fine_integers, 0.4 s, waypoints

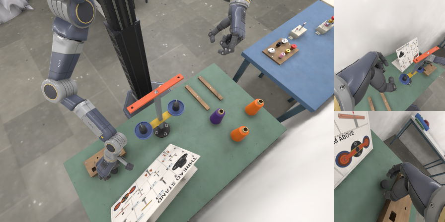R 443 -472 39, -1 0 -100, 16 -99 0, 46, tips 15 16 124, 24 77 125, 7 77 125, -10 40 66, -21 39 60. L 414 106 463, -16 -60 -79, -96 26 0, 23, tips 17 -20 107, 17 -73 108, 6 -44 74, -10 -40 66, -21 -39 60. Base. Camera 657 -281 900, -33 23 -92, 61 79 -1
44267,-47176,3911,-31290,-2535,100,4570,1514,1627,12391,2402,7677,12521,673,7717,12509,-984,3995,6588,-2114,3883,5974,41426,10567,46264,15521,-20371,5379,2295,1657,-2047,10699,1702,-7312,10794,617,-4371,7382,-1018,-4025,6585,-2123,-3857,5983,0,0,0

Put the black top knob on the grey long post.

44350,-47152,2212,-31335,-2551,-80,2177,1519,3060,12400,2410,6702,12534,675,6742,12524,-991,4020,6541,-2087,3876,5980,41449,10563,46256,15519,-20369,5378,2315,1654,-2053,10697,1724,-7267,10782,619,-4372,7392,-1029,-4049,6542,-2087,-3856,5984,-6,5,2
